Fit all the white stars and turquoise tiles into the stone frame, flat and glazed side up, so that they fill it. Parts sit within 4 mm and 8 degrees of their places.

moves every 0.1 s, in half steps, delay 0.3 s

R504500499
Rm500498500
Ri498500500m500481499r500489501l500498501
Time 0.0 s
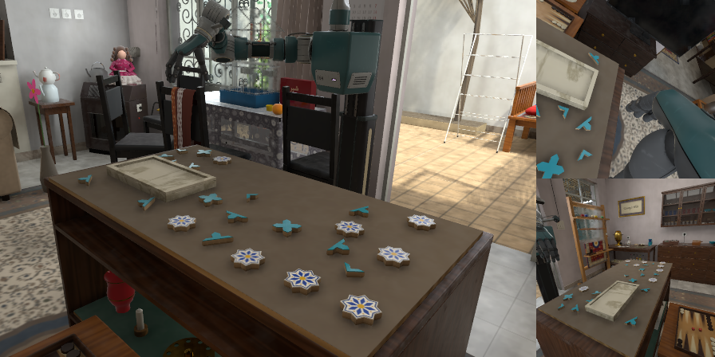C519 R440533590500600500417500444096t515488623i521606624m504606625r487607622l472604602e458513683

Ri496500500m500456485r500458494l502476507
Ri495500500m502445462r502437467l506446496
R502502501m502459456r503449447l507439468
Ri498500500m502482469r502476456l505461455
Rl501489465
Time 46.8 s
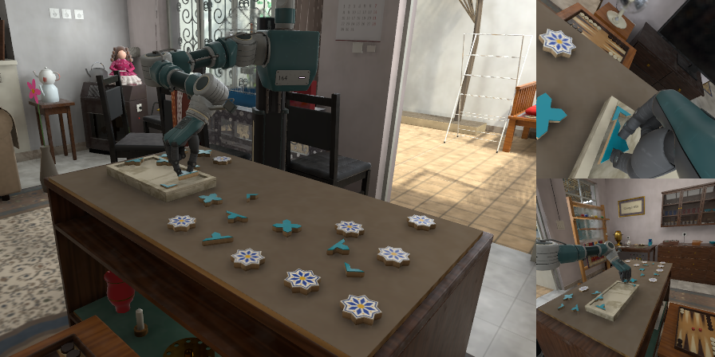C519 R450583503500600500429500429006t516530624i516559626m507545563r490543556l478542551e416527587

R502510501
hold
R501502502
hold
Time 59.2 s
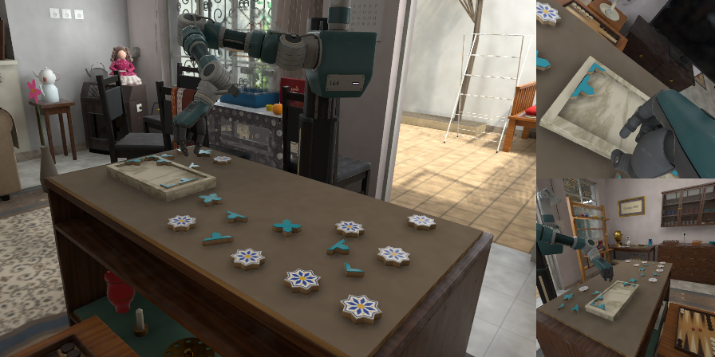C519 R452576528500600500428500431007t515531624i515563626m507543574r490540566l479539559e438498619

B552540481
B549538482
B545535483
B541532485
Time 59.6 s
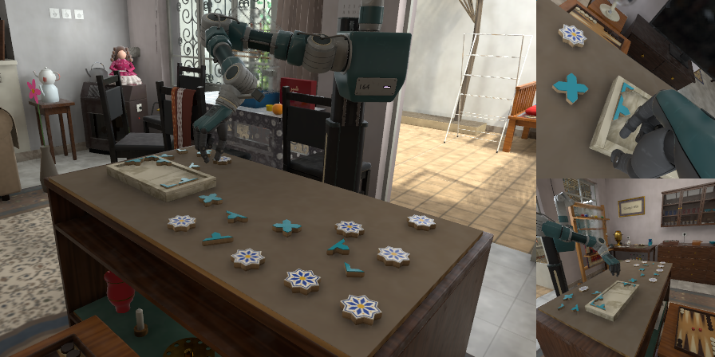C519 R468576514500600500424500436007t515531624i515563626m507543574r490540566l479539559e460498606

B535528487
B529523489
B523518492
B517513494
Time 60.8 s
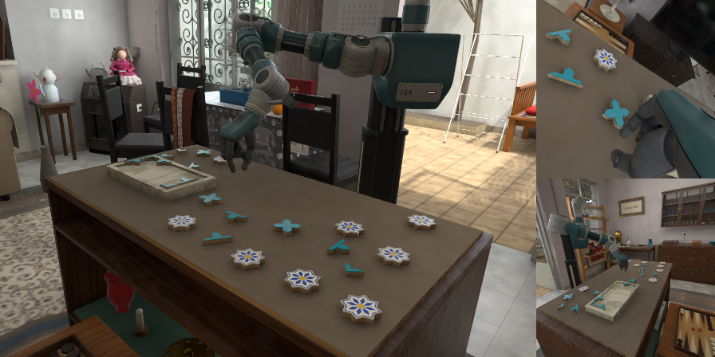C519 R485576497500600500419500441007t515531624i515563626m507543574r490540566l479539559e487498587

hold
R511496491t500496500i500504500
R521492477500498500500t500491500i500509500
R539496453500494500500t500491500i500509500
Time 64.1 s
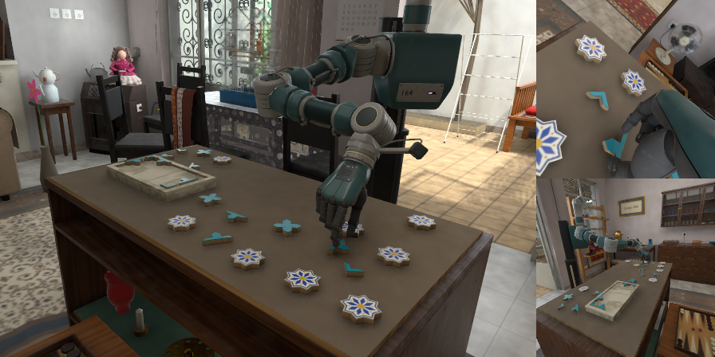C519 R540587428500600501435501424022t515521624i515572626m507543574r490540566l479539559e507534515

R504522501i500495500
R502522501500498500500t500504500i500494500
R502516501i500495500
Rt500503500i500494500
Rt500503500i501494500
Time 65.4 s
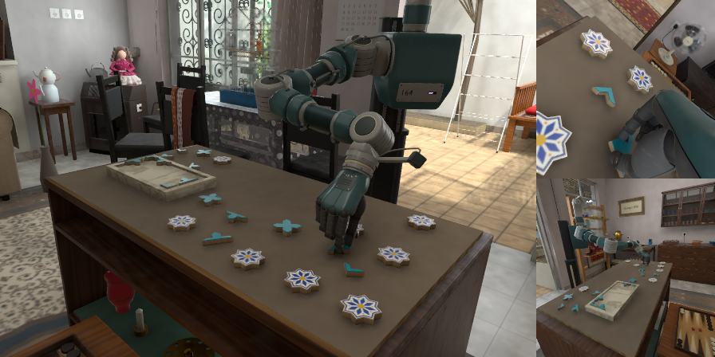C519 R540592427500600500436500423007t515529625i516559626m507543574r490540566l479539559e507536515

R501490502t501509498i501490497m500500497l500500498
R502474501m500500497r500500497l500500498
R493454510499506502500
R476440531500514500500i501491497m500500497r500501497l500501498
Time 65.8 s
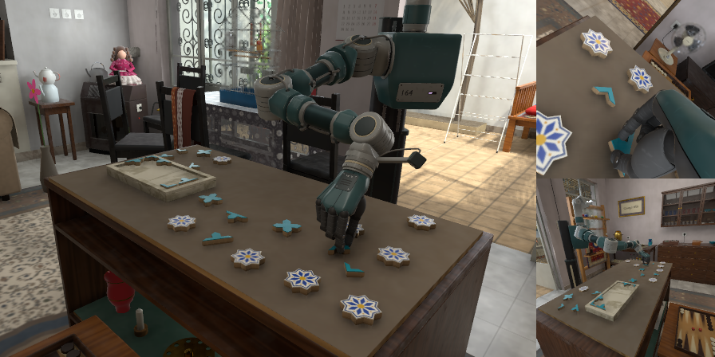C519 R540592427500600500436501423006t515530624i517558626m507543570r490540561l479539555e507536515

R451446554500526500500
R425468576500538500500m500500497l500501498
R413490591500546500500m500501498r499501499
R409498596502548501500
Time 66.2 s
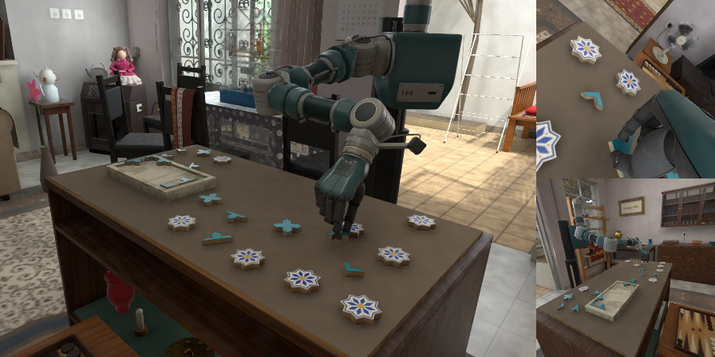C519 R537581431500600500431500428006t515530624i516558626m507544566r490540558l479540553e502531518

R409500596502548501500
R410502594502548501500m500501499r500501499l500501499
R409502596500550500500
R407500596500550500500
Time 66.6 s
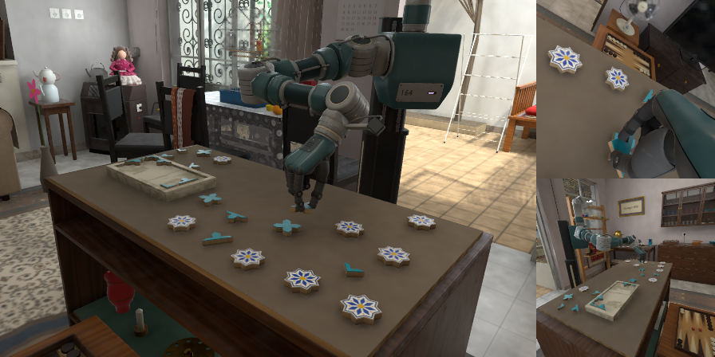C519 R521579447500600500413500450007t515530624i516558626m507544564r490541557l479541551e495528529

R407500596502548501500
R409502596502548501500
R410500594502548501500
R410500594502548501500
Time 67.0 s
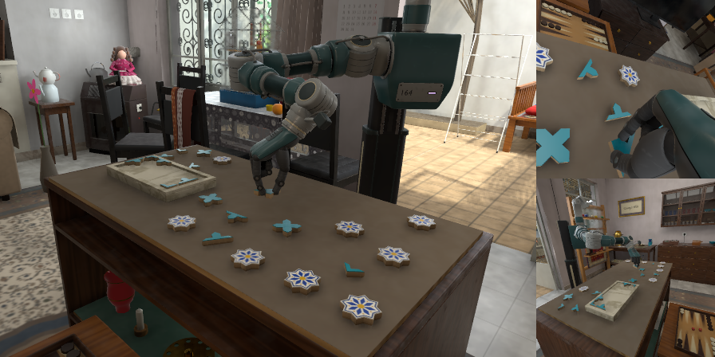C519 R501579467500600499401500484007t515530624i516558626m507545563r490542556l478542551e487522545

R410500594500548500500
R409500596500548500500
R409500596500548500500
R410500594500548500500
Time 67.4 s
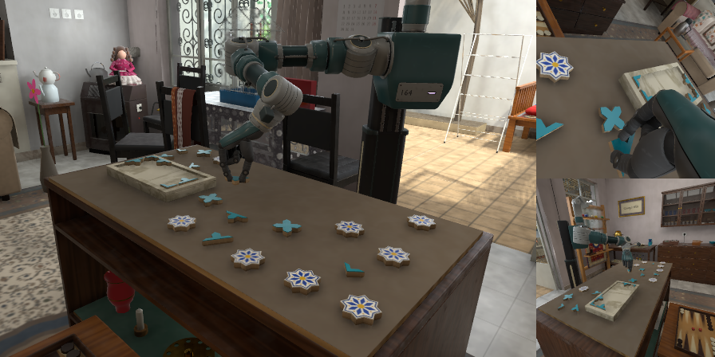C519 R479579490500600500403500523007t515530624i516558626m507545563r490542556l478542551e484510564

R416502586502544501500e504478543
R428506575502538501500
R448512557500530500500
R466516538500520500500
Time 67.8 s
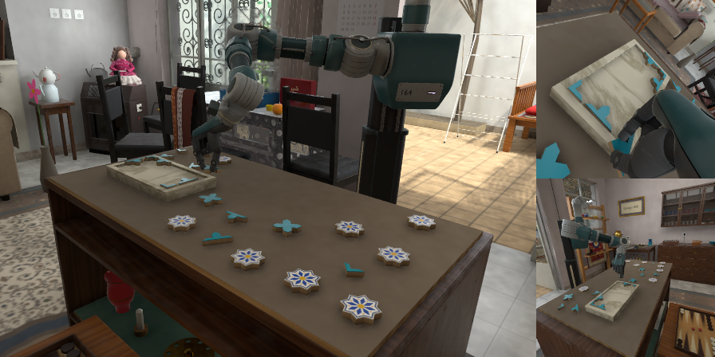C519 R459579510500600500417501556007t515530624i516558626m507545563r490542556l478542551e484503575

R484514520
R496508507501502502500
hold
hold
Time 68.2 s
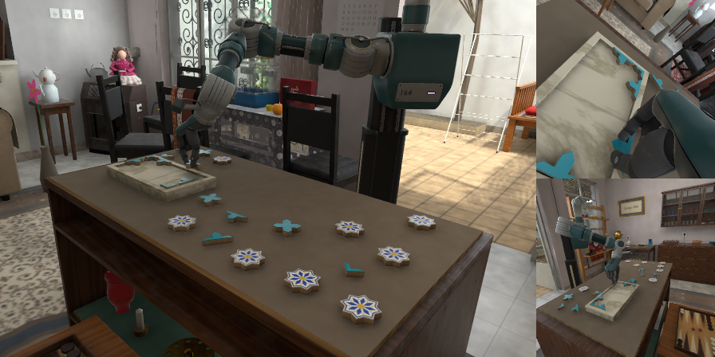C519 R449582520501600500429501570007t515530624i516558626m507545563r490542556l478542551e485502578

R502500501500500500500
R502504501
R501508498500498500500
R501514496
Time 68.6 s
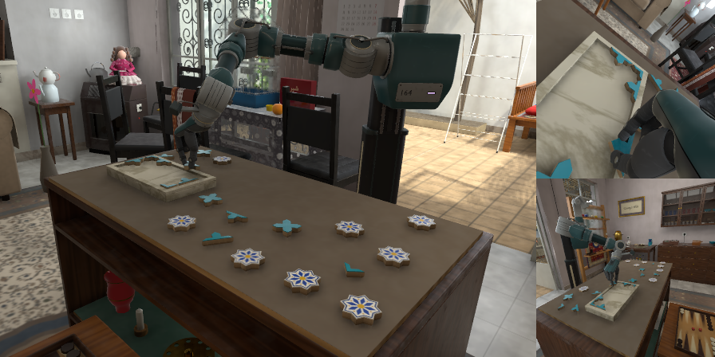C519 R449582521500600500429500571007t515530624i516558626m507545563r490542556l478542551e485502577

R501518498500498500500
R502518501
R501514502
hold
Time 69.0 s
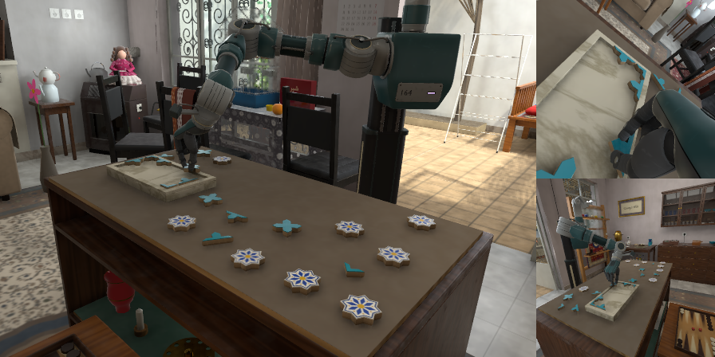C519 R448585520500600500428500570007t515530624i516558626m507545563r490542556l478542551e485503576

hold
hold
R501502502500502500500t501505499i501496499
R501504502500504500500t501500500i500499500
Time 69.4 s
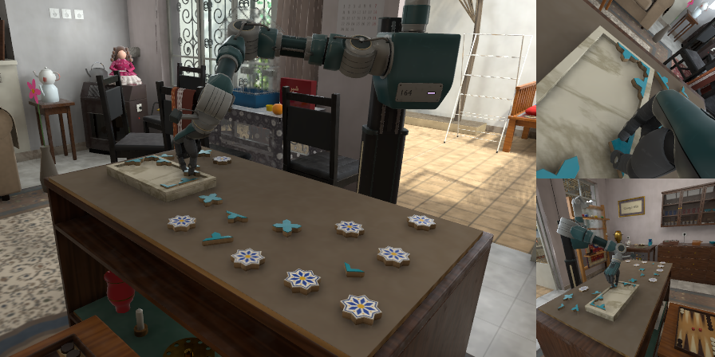C519 R448587520500600500428500570007t515530624i516558626m507545563r490542556l478542551e484503576

Rt500499500i500501500
Rt500498500i500501500
Rt500498500i500502500
Rt500497500i500503500
Rt500497500i499507499m500498503r500500503l500499503
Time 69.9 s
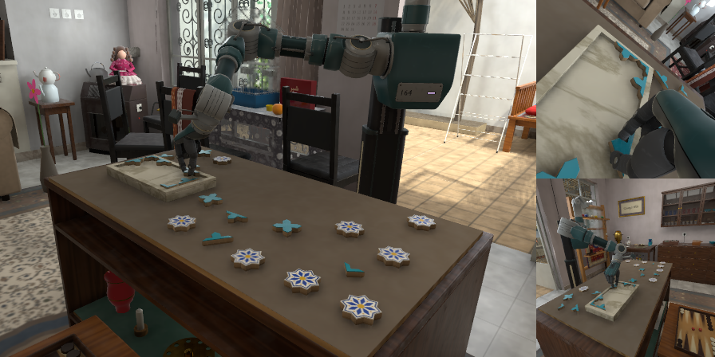C519 R448587520500600500429500571009t516528624i516559626m507545563r490542556l478542551e484503575

R501496502t500499500i499504499m500499504r500499504
R503480505t500495500i499508500m499499507r500498508l501498506
R503466518500506500500t500490500i500511500l501499503
R505468554500518500500t500489500i500512500m500500503l500500502
R504478591500530500500t500494500m500500502r500500502l500500502e513466556
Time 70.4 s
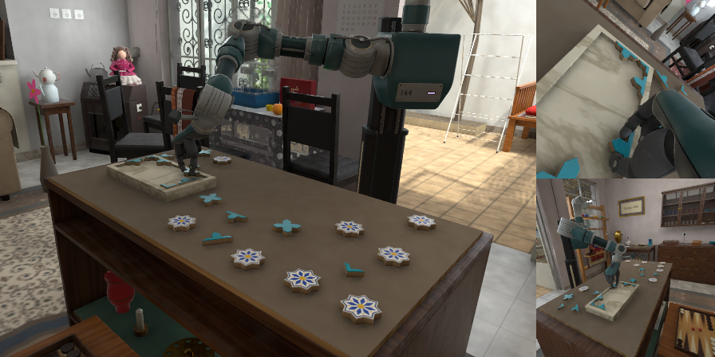C519 R448587520500600500429500571014t515525624i515565625m507544565r490542558l478541553e484503575

R506490621500540500500m500500504r500500502e519460568
R506498633498544499500e525460572
R507500638500546500500l500500502e529460571
R507500638500546500500e531464565
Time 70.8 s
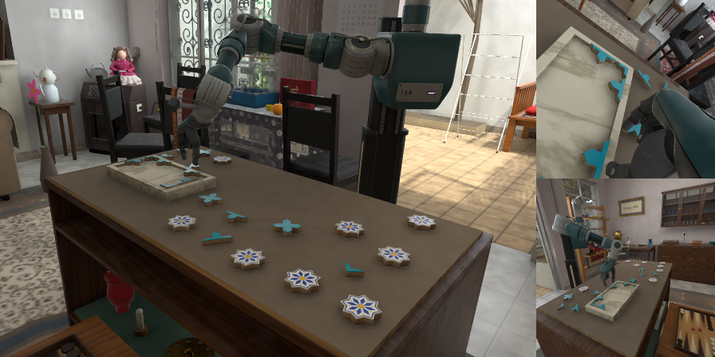C519 R449580534500600500441500581031t515515624i515578625m506544571r490540565l478540557e487496587

R508502636501546498500e532470562
R507506631501544498500e532476555
R506514614502540501500e525486543
R506524592502532501500e515498527
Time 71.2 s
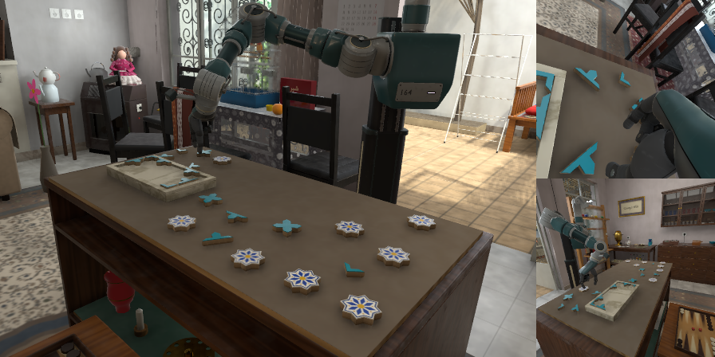C519 R450580559500600500467500595031t515515624i515578625m506544574r490540566l478539559e492489598

R504532556500520500500
R503530526500508500500
R502518507
R502506501
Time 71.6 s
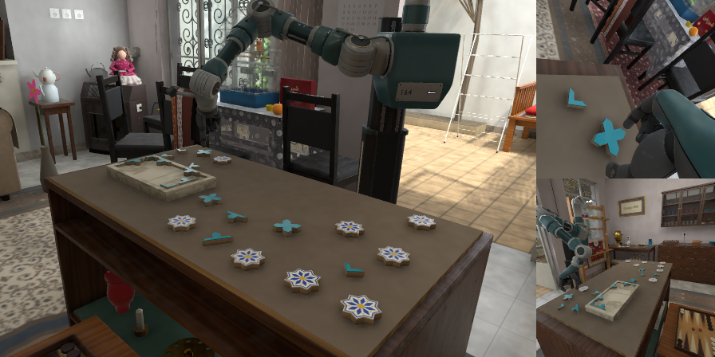C519 R451584586500600500498500600031t515515624i515578625m506544574r490540566l478540559e498487608

hold
hold
hold
hold
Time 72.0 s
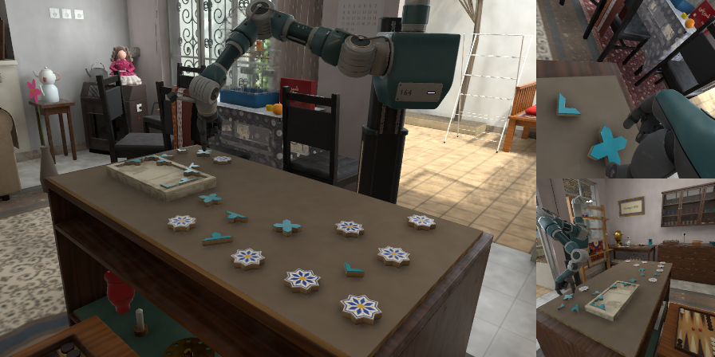C519 R451587587500600499499501600031t515515624i515578625m506544574r490540566l478540559e497487608

R501502496
hold
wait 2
R497510497t500504500i500497500
R493520496500498500500t500505500i500495500
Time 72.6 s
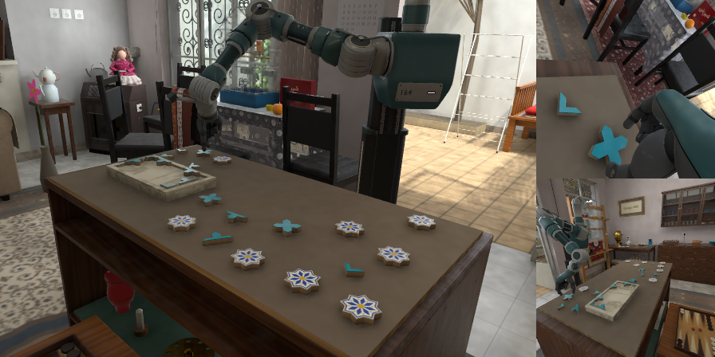C519 R451587587500600500499500600031t515515624i515578625m506544574r490540566l478540559e497487608

R495526494t500505500i500495500
R499522496t500505500i500495500
R502512499t500504500i500495500
Rt500504500i500495500
Rt500504500i500495500
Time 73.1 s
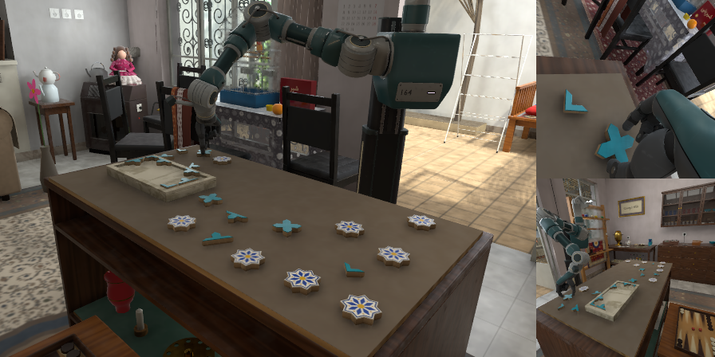C519 R450590587500600500498500600025t515519625i515574625m506544574r490540566l478540559e496489606

Rt500505500i500495500
Rt500501500i500499500
Rt500504499i500495499r500500499
Rt500509498i501491498m500500497r500500497l501500498
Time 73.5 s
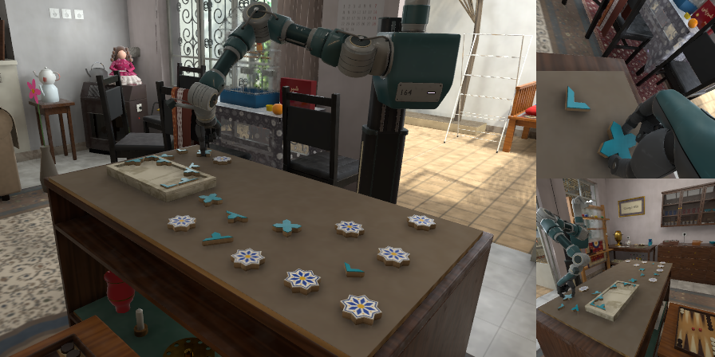C519 R450592587500600500498500600017t515524625i515569626m506544574r490540566l478540559e495490605

hold
R502502499t500510498i501489498m500500497r500500497l501501497
Rt501510498m500500497r500500497
R502498499t501506499i501494499m500500497r500500497l500500498
R502484499m500500497r500500497l500500498
R501464496500498500500m500500497r500501498l500500498e509488511
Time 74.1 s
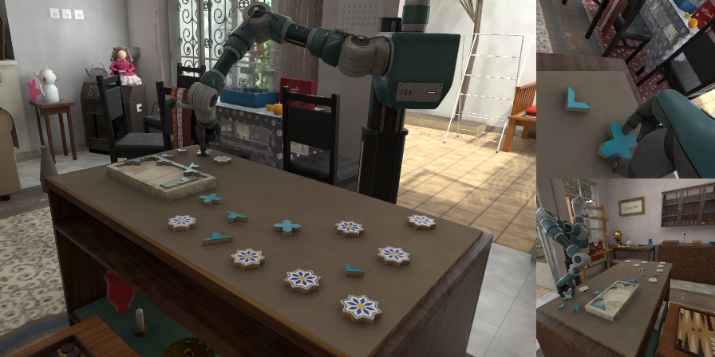C519 R450592587500600500499500600015t515525624i515567626m506544571r490540563l479540557e495490605

R492446483502486501500l500501498e511482512
R481440467502472501500e509480505
R468458445500454500500e499488489
R459480427500440500500r500501500e491500481
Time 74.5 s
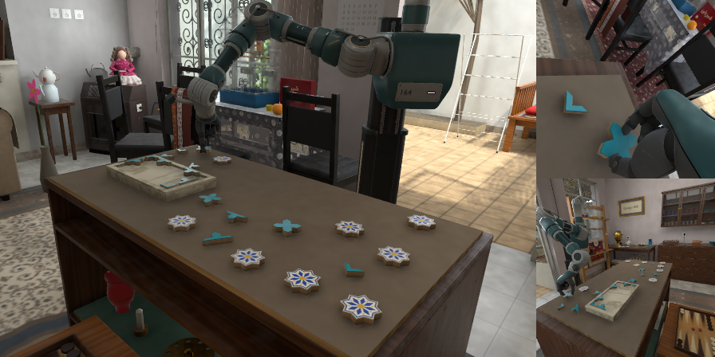C519 R449585585500600500494500600016t515525625i515567626m506544567r490541559l478541554e497487607

R453494417500432500500t500507498i500493498e486504475
R453500417499432502500e485508475
R453500419499432502500t501509498i501492498r500501499e486510477
R453500419499430502500t501510498i501491498m500501498r499501498l500500499e487512480
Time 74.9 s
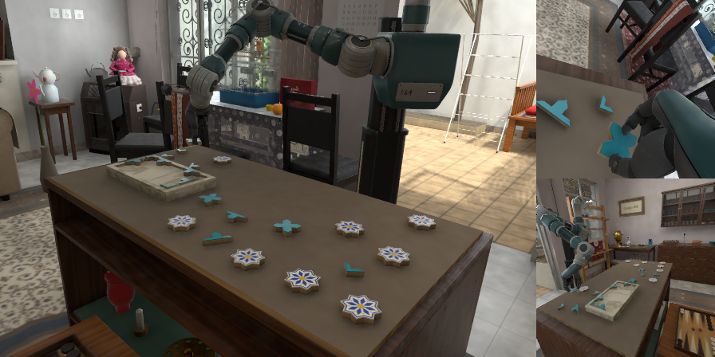C519 R442579574501600500461500592016t515525625i515567626m506544566r490541559l478541553e497486605

R453500419499430502500t501511498i502490498l500500498e487514480
R455502420499432502500t501512498i502489497m500501498r500501498e487516480
R455502420499432502500t501513497i502487496m500500498e487518480
R454502422499434502500l500501499e487520480
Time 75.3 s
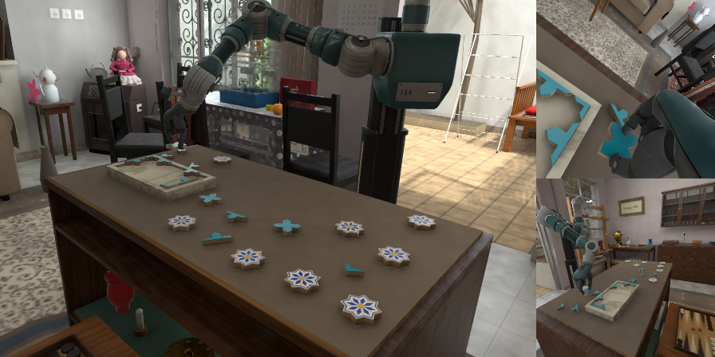C519 R432579557501600500421500562016t515525624i515567626m506545565r490542558l478541553e494488600

R460504430498442501500r500500499
R467508442498452501500
R478514460498464501500
R486518475499478502500
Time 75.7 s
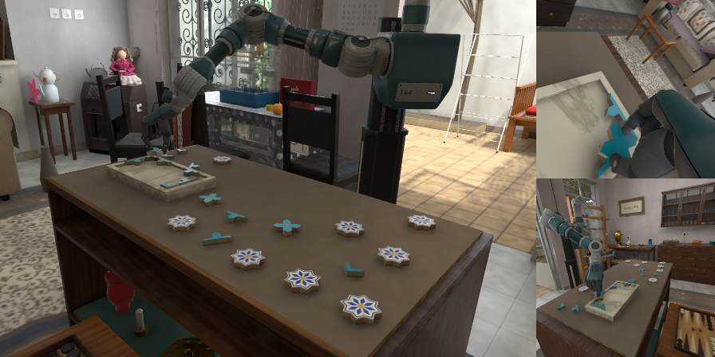C519 R420579539501600501401500514015t515526624i515567625m506545563r490543556l478542551e490492595

hold
R501506498500498500500t501509498i501492498
Rt501506499i501495499m500500501l501499501
Rm500500502r500500501
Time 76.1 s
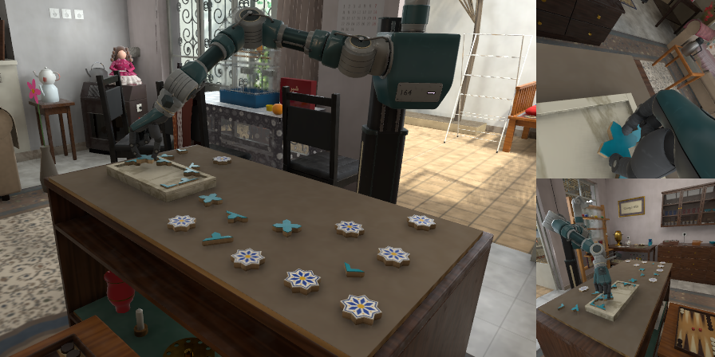C519 R417582532500600501400500495015t515526624i515567625m506545563r490543556l478542551e489495591

R502500501498500501500t500506499r500499502l501499502
Rm500500502
R502502501500500500500
R502508499500498500500
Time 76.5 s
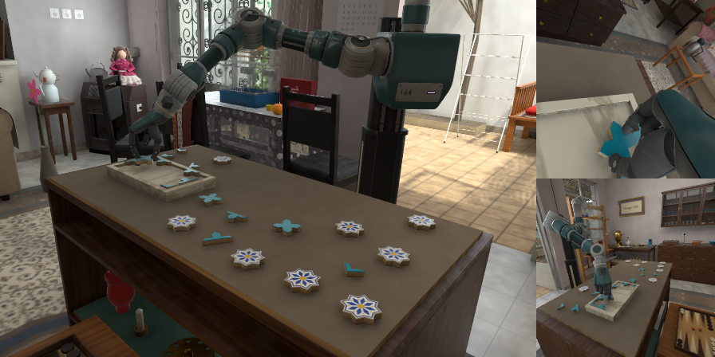C519 R417582533500600500400500495016t516525625i515567625m506545564r490543557l478541552e489495591

R502514499
R504518501500498500500
R504518501
R502514501
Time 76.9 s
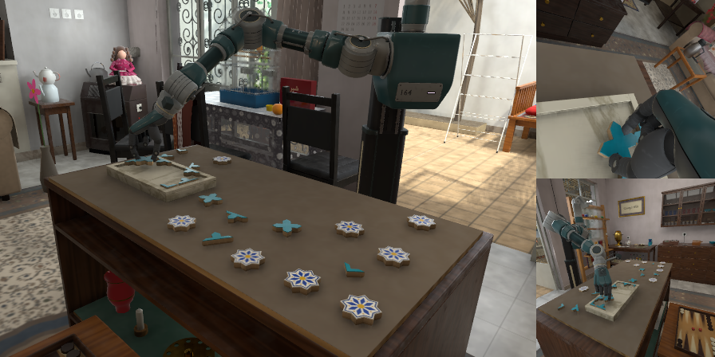C519 R417584532500600500400500494016t515525625i515567625m506545565r490542558l479541553e489495591

R502508501
hold
hold
hold
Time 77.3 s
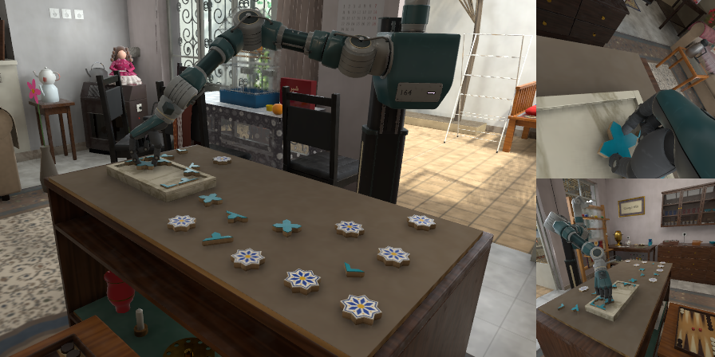C519 R417587533500600500400500494016t515525625i515567625m506545565r490542558l479541553e488496590

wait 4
R504502501500502500500t500503499i500497499
Rt501500500i500499500
Rt500499500i500501500
Rt500498500i500502500
Rt500498500i500503500
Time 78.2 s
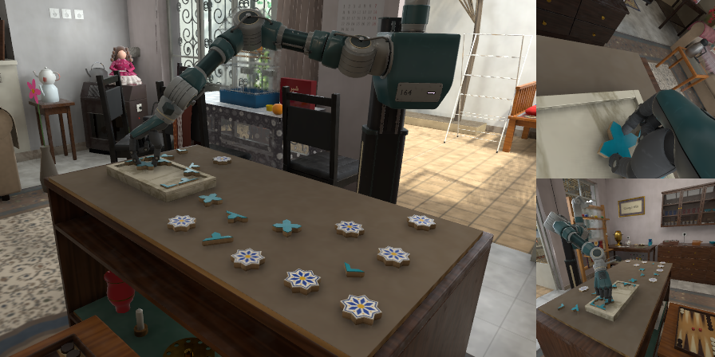C519 R417587533500600500400500494016t515525624i515568625m506545565r490542558l479541553e488496590

Rt500497500i500503500
Rt500497500m500500501r500500501l500500501
R502498501t500498500m500499504r500500503l500500503
R502484501i500501500m500500505r500500504
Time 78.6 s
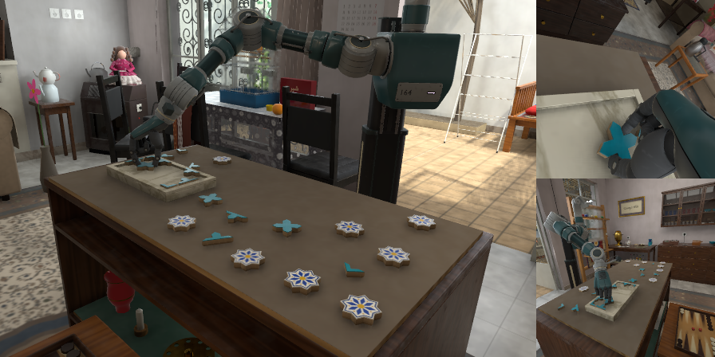C519 R417587533500600500400500494020t515522625i515571625m506545566r490542558l479541553e488496590

R503470509m500500506l500500503
R508468538500496500500m500500505e514484537
R509478569500492500500r500500502l500500502e522478552
R508488598500488500500e530472561
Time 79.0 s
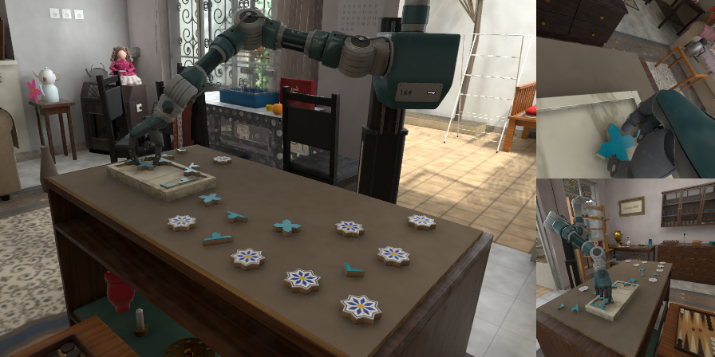C519 R417584533500600500400500494023t515521625i515573626m506544571r490542562l478541556e489494591

R511496612500486500500r500500502e535474565
R514502615500486500500l500499501e538478563
R513508610500486500500r500499501e534484554
R510518593500488500500e526492539
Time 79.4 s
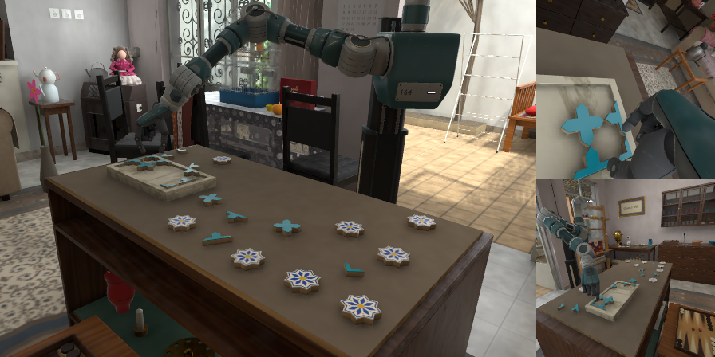C519 R418580552500600500401500487023t515521625i515573626m506544574r490542564l478541558e495489605

R509528569500490500500r500499501l501499501e514506525
R508532538
R504528516r500499501
R503518503
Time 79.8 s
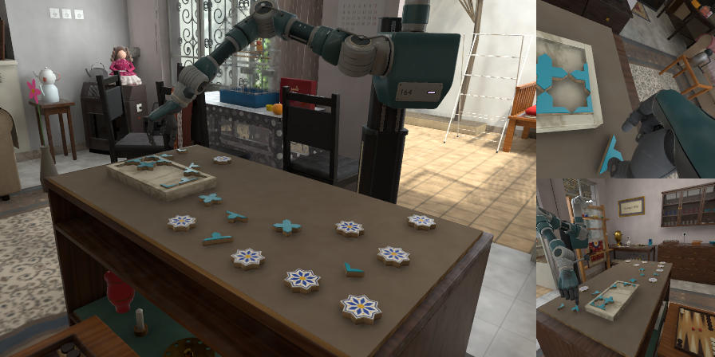C519 R420583572500600500403500478023t515521625i515573626m506544574r490541565l478540559e501487614

hold
hold
R505500497
hold
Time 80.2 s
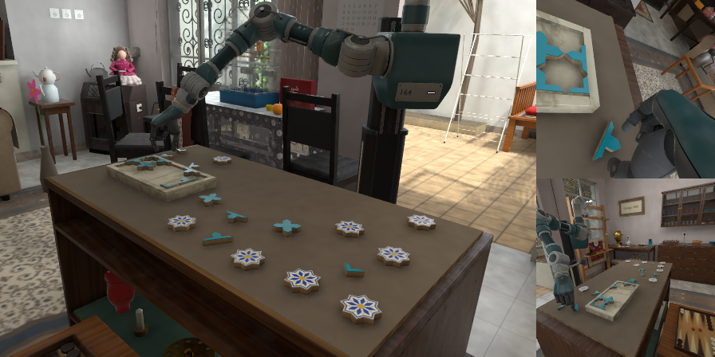C519 R420587575500600500403500477023t515521625i515573626m506544574r490540566l479539559e501489614

hold
R506502495
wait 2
R504502495t500501500i500499500
R500512492500498500500t500506500i500495500
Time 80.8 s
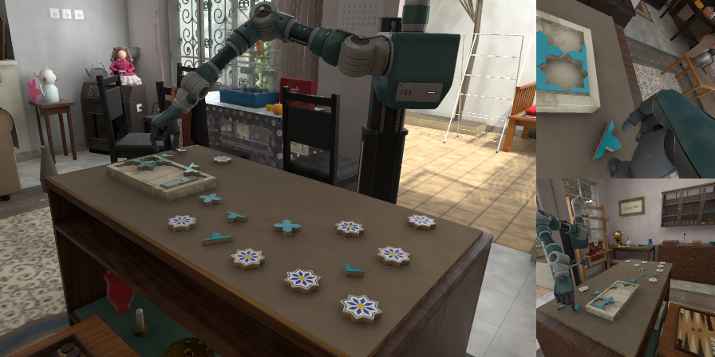C519 R420587574500600500403500477023t515521625i515573626m506544574r490540566l479539559e501489614

R497522489500496500500
R498526491502496501500t500505500i500495500
R501522496t500505500i500495500
R504512499t500505500i500495500
